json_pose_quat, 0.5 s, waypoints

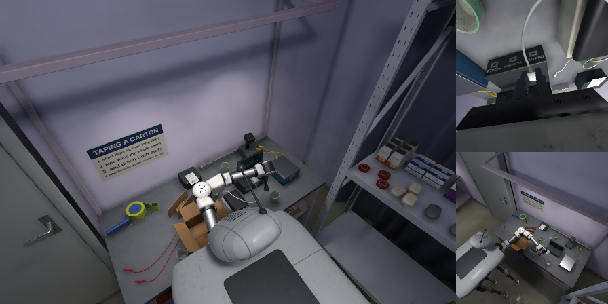R 665 -393 153, 42 3 -91, -5 100 1, 16. Base. Camera -80 179 1253, 65 -35 -68, -48 -88 -1
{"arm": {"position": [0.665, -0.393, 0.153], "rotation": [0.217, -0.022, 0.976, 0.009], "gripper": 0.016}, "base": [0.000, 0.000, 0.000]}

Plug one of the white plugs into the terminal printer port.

{"arm": {"position": [0.653, -0.435, 0.076], "rotation": [0.190, -0.041, 0.981, 0.013], "gripper": 0.009}}
